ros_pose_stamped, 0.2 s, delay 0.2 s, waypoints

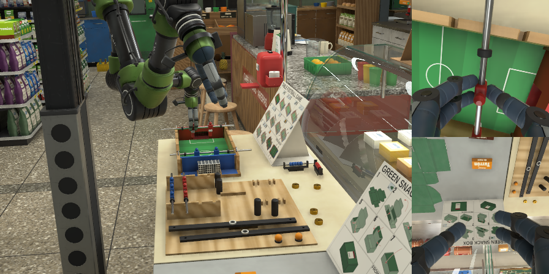R 345 -664 1306, 35 2 -94, -6 100 0, 36, tips 0 -27 145, 12 26 147, -12 26 147. L 335 449 911, 0 -12 -99, -9 99 -12, 8, tips 0 14 145, 12 -12 147, -12 -12 147. Base. Camera 234 -1723 1559, 7 95 -31, 100 -8 -4
right_pose: {position: {x: 0.3454, y: -0.6645, z: 1.3057}, orientation: {x: -0.030, y: 0.984, z: 0.007, w: 0.176}}
right_gripper: {position: 0.0356}
right_thumb: {thumb_x: 0.0000, thumb_y: -0.0267, thumb_z: 0.1453}
right_index: {index_x: 0.0115, index_y: 0.0260, index_z: 0.1466}
right_middle: {middle_x: -0.0115, middle_y: 0.0260, middle_z: 0.1466}
left_pose: {position: {x: 0.3350, y: 0.4494, z: 0.9108}, orientation: {x: 0.044, y: -0.997, z: 0.062, w: 0.002}}
left_gripper: {position: 0.0084}
left_thumb: {thumb_x: 0.0000, thumb_y: 0.0137, thumb_z: 0.1447}
left_index: {index_x: 0.0115, index_y: -0.0117, index_z: 0.1468}
left_middle: {middle_x: -0.0115, middle_y: -0.0118, middle_z: 0.1466}
base: {forward: 0.0000, left: 0.0000, turn_left: 0.000}

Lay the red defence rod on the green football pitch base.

right_pose: {position: {x: 0.3451, y: -0.6648, z: 1.3056}, orientation: {x: -0.026, y: 0.984, z: 0.004, w: 0.174}}
right_gripper: {position: 0.0354}
right_thumb: {thumb_x: 0.0000, thumb_y: -0.0270, thumb_z: 0.1453}
right_index: {index_x: 0.0115, index_y: 0.0260, index_z: 0.1471}
right_middle: {middle_x: -0.0115, middle_y: 0.0260, middle_z: 0.1471}
left_pose: {position: {x: 0.3375, y: 0.4851, z: 0.8942}, orientation: {x: 0.000, y: -0.999, z: 0.032, w: 0.001}}
left_gripper: {position: 0.0000}
left_thumb: {thumb_x: 0.0000, thumb_y: -0.0008, thumb_z: 0.1386}
left_index: {index_x: 0.0115, index_y: 0.0009, index_z: 0.1419}
left_middle: {middle_x: -0.0115, middle_y: -0.0004, middle_z: 0.1418}
